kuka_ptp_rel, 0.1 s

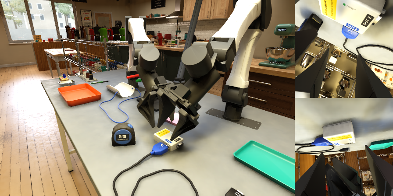R joints 54 35 83 16 74 -17, 359 175 60, 18 72 -67, -98 21 -3, 75. L joints 2 -8 134 10 74 8, 409 233 72, 66 -30 -69, 13 95 -29, 52. Camera 738 474 330, -67 -64 -37, -69 72 -1

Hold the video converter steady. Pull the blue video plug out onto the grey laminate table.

; hold
